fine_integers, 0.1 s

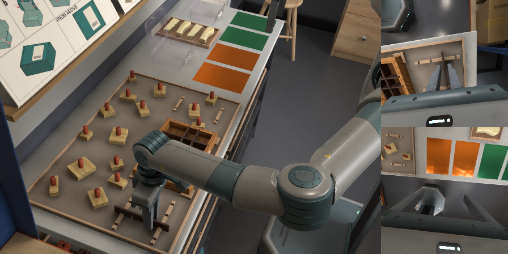R 482 -201 261, 0 0 -100, 0 -100 0, 128. L 546 609 31, 0 0 -100, -5 100 0, 22. Base. Camera 251 1202 953, 25 -70 -66, -91 -40 8
48179,-20129,26127,31402,-8,-32,12800,54626,60865,3107,-862,31396,-45,2213,0,0,0

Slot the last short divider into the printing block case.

48172,-20140,26128,31412,-10,-19,12800,54656,60817,3054,-863,31432,70,13,-4,-3,-1
